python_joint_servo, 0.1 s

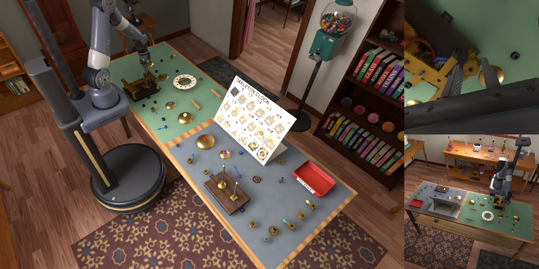R joints -24 36 103 1 40 -125, 412 179 105, 0 0 -100, 53 85 0, 34. Torso joints 577. Base. Camera -134 -1192 1099, 38 52 -77, 80 -60 -1
arm.servo_j([-0.426, 0.627, 1.806, 0.026, 0.699, -2.179])
arm.gripper.move(0.034)
torso.move(0.577)
base.move(0.000, 0.000, 0.000)

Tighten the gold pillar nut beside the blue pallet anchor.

arm.servo_j([-0.427, 0.626, 1.812, 0.025, 0.689, -2.608])
